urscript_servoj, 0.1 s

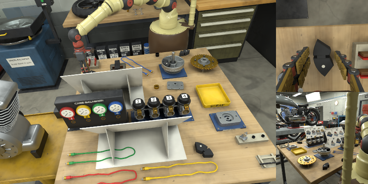R joints 31 62 11 37 0 70 34, 751 -425 42, 1 0 -100, -90 -43 -1, 58. Torso joints 255. Base. Camera 1583 341 810, -66 -30 -69, -35 93 -8
servoj([0.5361, 1.0777, 0.1833, 0.6399, 0.0060, 1.2278, 0.5927])
rq_move(143)
set_torso([0.255])
set_base([0.000, 0.000, 0.0000])

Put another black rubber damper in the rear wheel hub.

servoj([0.5362, 1.0795, 0.1822, 0.6387, 0.0063, 1.2304, 0.5925])
rq_move(220)
